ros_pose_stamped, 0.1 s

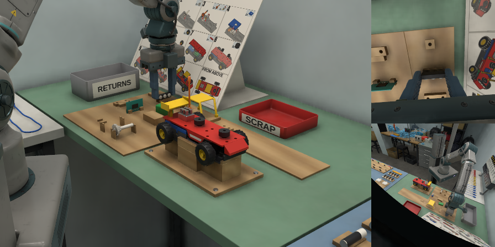R 532 -343 25, 0 1 -100, 52 -86 -1, 43. Base. Camera -752 -260 476, 92 -10 -39, -11 -99 -1
pose: {position: {x: 0.5315, y: -0.3427, z: 0.0249}, orientation: {x: -0.963, y: -0.269, z: 0.002, w: 0.003}}
gripper: {position: 0.0427}
base: {forward: 0.0000, left: 0.0000, turn_left: 0.000}

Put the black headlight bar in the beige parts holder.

pose: {position: {x: 0.5316, y: -0.3428, z: 0.0247}, orientation: {x: -0.963, y: -0.269, z: 0.002, w: 0.003}}
gripper: {position: 0.0537}
base: {forward: -0.0001, left: 0.0000, turn_left: 0.000}
